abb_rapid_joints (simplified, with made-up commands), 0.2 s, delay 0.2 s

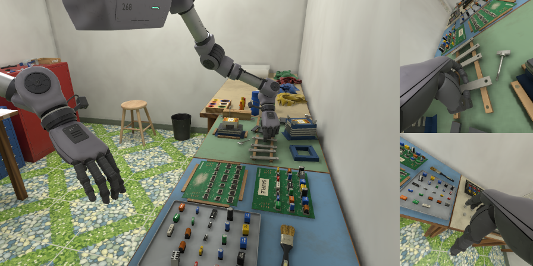R joints -66 53 136 -17 -39 66, 219 -351 1000, 0 0 -100, 100 0 0, 96, tips 15 -12 123, 26 105 124, 5 106 125, -16 106 122, -40 102 103. L joints 3 35 56 81 -67 -99, 343 470 786, 1 -3 -100, -48 88 -3, 6, tips 14 -31 108, 22 -58 110, 5 -44 67, -11 -40 60, -27 -37 55. Torso joints 618. Base. Camera 650 -645 1316, -47 79 -40, 86 50 -2
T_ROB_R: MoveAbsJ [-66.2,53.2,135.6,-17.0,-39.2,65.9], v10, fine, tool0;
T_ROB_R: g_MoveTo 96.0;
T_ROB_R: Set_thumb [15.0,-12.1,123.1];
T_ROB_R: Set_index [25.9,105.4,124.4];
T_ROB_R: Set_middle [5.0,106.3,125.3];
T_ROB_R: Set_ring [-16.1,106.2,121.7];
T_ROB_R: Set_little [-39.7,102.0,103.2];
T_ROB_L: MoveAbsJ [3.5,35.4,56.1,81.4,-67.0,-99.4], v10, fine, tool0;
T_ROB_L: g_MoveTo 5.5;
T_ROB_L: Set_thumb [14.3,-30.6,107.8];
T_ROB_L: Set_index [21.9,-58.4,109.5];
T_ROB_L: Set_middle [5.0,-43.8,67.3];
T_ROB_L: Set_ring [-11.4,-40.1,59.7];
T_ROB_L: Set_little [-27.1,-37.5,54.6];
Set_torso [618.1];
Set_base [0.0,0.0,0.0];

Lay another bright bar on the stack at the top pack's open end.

T_ROB_R: MoveAbsJ [-66.0,52.8,135.7,-16.7,-39.3,65.2], v10, fine, tool0;
T_ROB_R: Set_thumb [15.0,-12.0,123.1];
T_ROB_L: MoveAbsJ [-6.3,42.8,68.7,90.1,-65.8,-94.2], v300, fine, tool0;
T_ROB_L: g_MoveTo 0.0;
T_ROB_L: Set_thumb [16.3,-38.3,105.2];
T_ROB_L: Set_index [21.0,-50.9,105.9];
T_ROB_L: Set_middle [5.0,-43.7,64.1];
T_ROB_L: Set_ring [-11.5,-41.2,56.9];
T_ROB_L: Set_little [-27.1,-38.6,52.5];
